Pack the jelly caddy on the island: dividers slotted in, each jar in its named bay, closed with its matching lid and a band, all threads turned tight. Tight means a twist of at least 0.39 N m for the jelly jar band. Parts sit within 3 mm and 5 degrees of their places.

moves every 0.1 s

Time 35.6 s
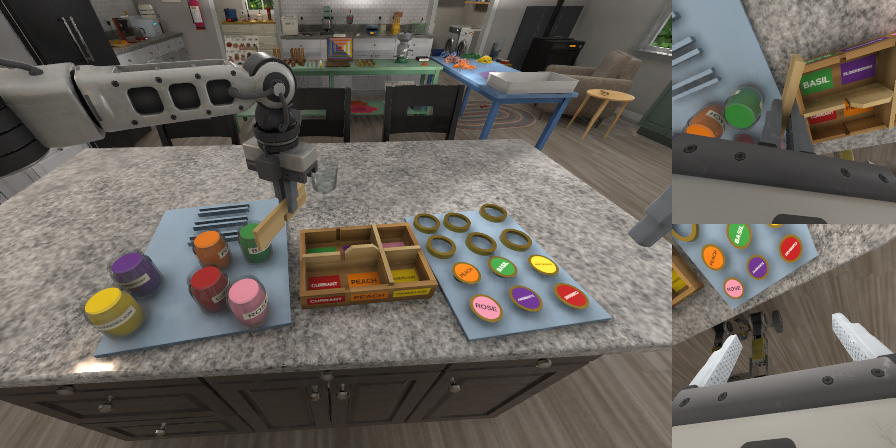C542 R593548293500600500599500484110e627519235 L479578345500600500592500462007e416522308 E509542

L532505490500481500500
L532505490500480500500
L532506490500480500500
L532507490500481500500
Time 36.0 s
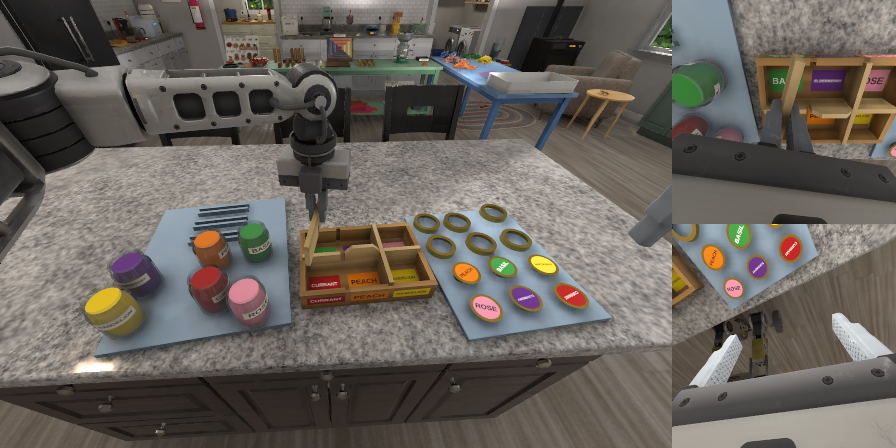C542 R593548293500600500599500484110e627519235 L493580341500600500600500490007e426522311 E509542

L531507491500482500500
L524509493500485500500
L516511495500490500500
L507508497500495499500
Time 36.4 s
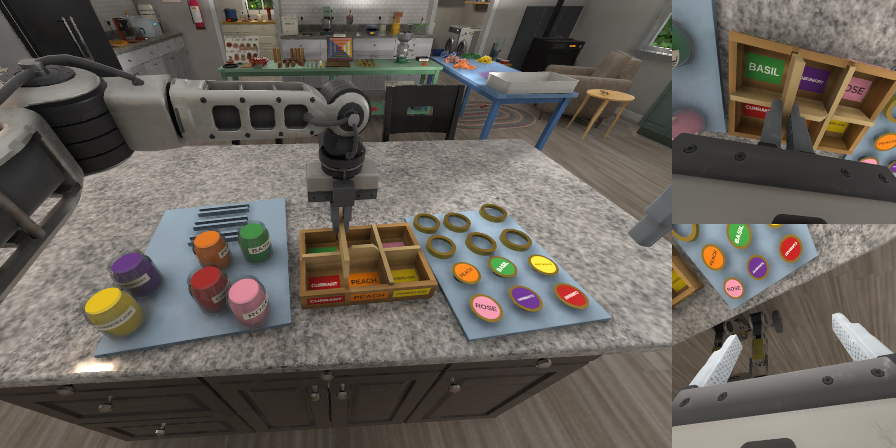C542 R593548293500600500599500484110e627519235 L502584338500600500600500508007e435524313 E509542

L502503499
hold
hold
L500504501501500501500
L500509501502500501500
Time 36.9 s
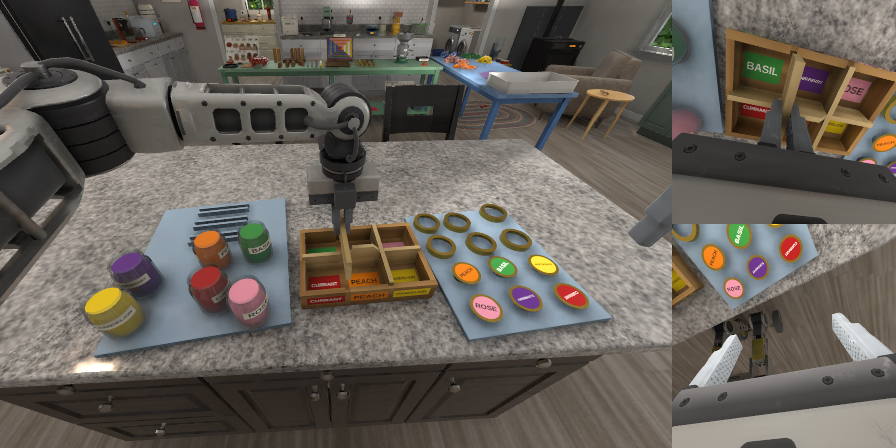C542 R593548293500600500599500484110e627519235 L503585338501600500600499510007e435525313 E509542

L500512500
L500512500502500500500
L499510500
L499507500
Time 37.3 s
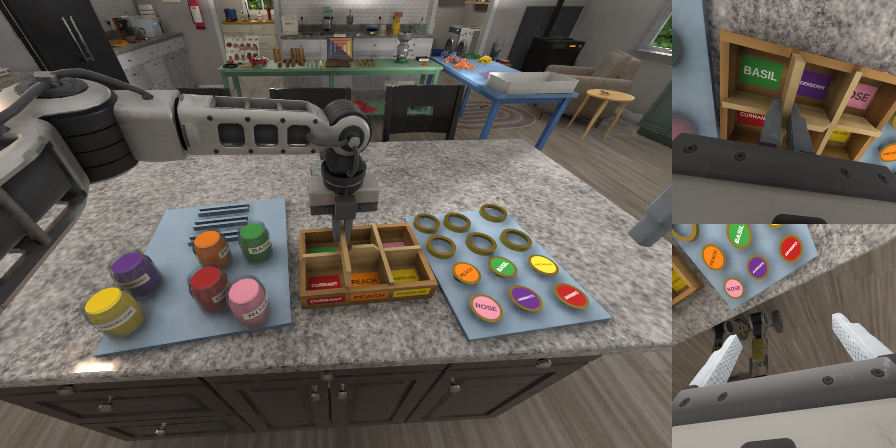C542 R593548293500600500599500484110e627519235 L503590338500600503600500510008e435527313 E509542

L500504500
L500501499
hold
L500500499
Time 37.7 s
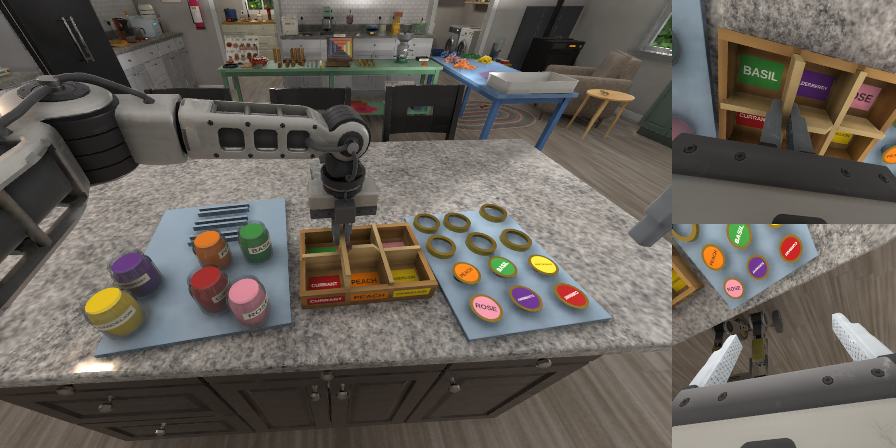C542 R593548293500600500599500484110e627519235 L503591337500600503600500510007e435527313 E509542

L500502500499500500500
L500503500498500500500
L500504500498500500500
L500504500498500500500
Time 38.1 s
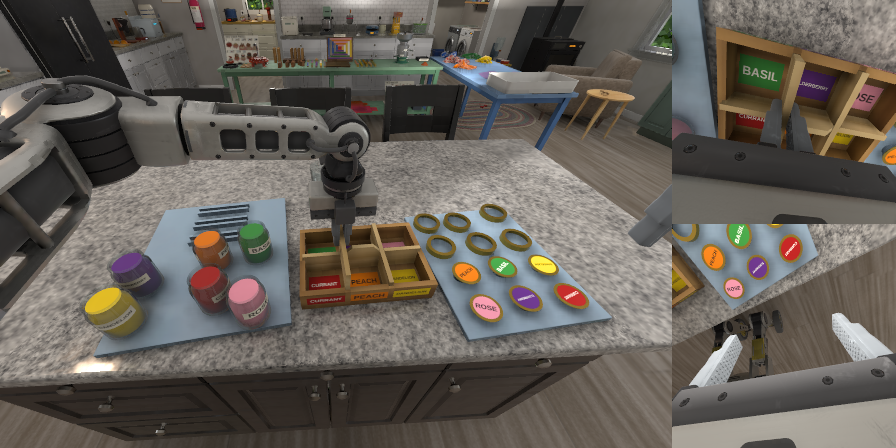C542 R593548293500600500599500484110e627519235 L503592338500600501600500510007e435528313 E509542

hold
hold
hold
L500503500
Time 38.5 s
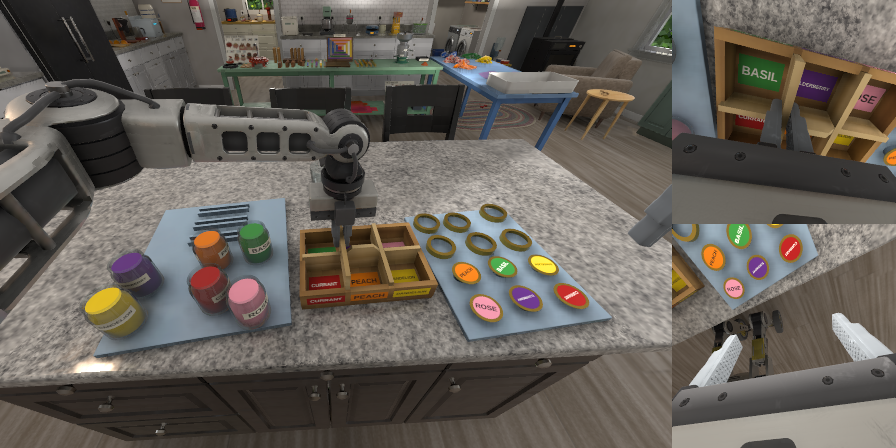C542 R593548293500600500599500484110e627519235 L503593338500600500600500510007e435528313 E509542

L500506500
L501508500
L501507500
hold
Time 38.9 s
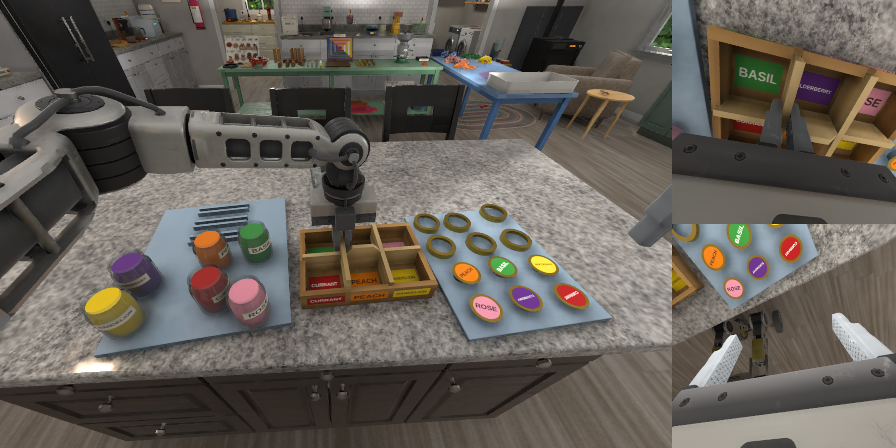C542 R593548293500600500599500484110e627519235 L503596338500600500600500510007e436530313 E509542

L500501501
hold
L500500500
L500501500
